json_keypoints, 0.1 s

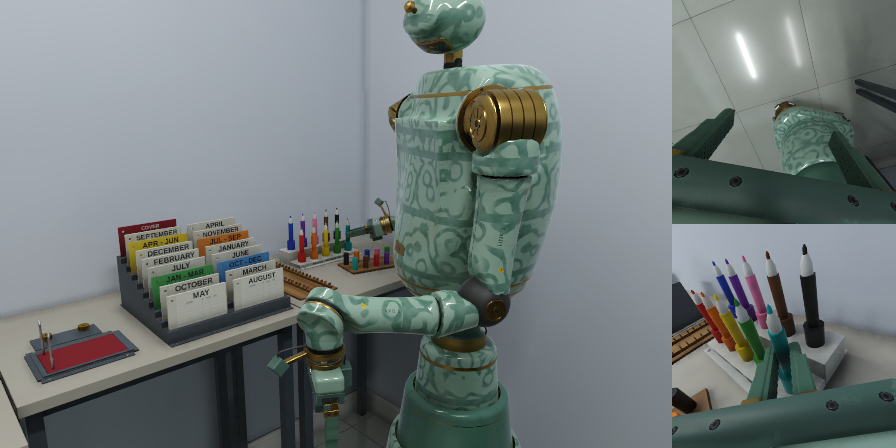R 115 -702 873, 93 -24 -26, -25 -97 0, 15. L 355 247 775, 0 0 -100, 0 -100 0, 110. Base. Camera 474 1032 1321, -17 -96 -23, -98 18 -1
{"right": {"points": [3.0, -673.1, 905.0, 119.4, -685.1, 873.6, 110.8, -718.6, 873.4]}, "left": {"points": [354.8, 247.2, 894.7, 354.8, 182.2, 774.7, 354.7, 312.2, 774.7]}, "base": [0.0, 0.0, 0.000]}

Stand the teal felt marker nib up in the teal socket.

{"right": {"points": [2.2, -672.9, 905.8, 120.2, -678.8, 874.2, 108.3, -724.8, 874.0]}, "left": {"points": [354.9, 247.2, 894.6, 354.9, 182.2, 774.6, 354.8, 312.2, 774.6]}}
